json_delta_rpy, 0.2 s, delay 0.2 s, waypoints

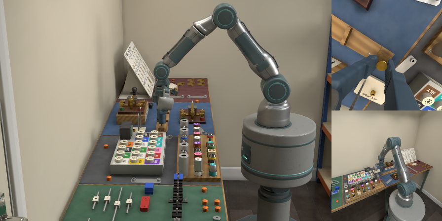R 550 -92 820, 1 0 -100, -12 99 0, 23. Base. Camera 793 2131 1626, -11 -94 -32, -99 12 -1

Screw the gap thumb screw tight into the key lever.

{"arm": {"position": {"x": -76.7, "y": -51.2, "z": 30.0}, "rotation": {"roll": -0.4, "pitch": 0.2, "yaw": 25.5}, "grip": 0.19}, "base": {"forward": -0.2, "left": -0.7, "turn_left": 0.0}}
